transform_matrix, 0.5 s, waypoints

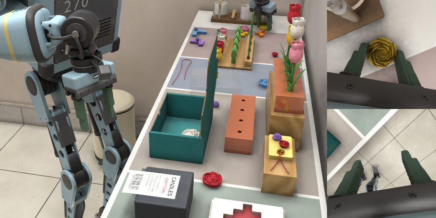R 523 -334 1023, 14 0 -99, 0 -100 0, 66. L 272 837 868, 3 30 -95, 100 -8 1, 47. Base. Camera 1205 -852 1547, -58 63 -51, 74 68 0
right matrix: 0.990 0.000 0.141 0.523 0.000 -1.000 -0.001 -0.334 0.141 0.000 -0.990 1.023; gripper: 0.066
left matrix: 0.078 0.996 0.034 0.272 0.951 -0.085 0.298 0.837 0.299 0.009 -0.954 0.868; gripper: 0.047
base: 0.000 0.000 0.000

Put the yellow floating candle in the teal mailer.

right matrix: 0.990 0.000 0.141 0.523 0.000 -1.000 0.000 -0.334 0.141 0.000 -0.990 1.022
left matrix: 0.082 0.996 0.035 0.271 0.951 -0.088 0.297 0.832 0.299 0.009 -0.954 0.887; gripper: 0.037
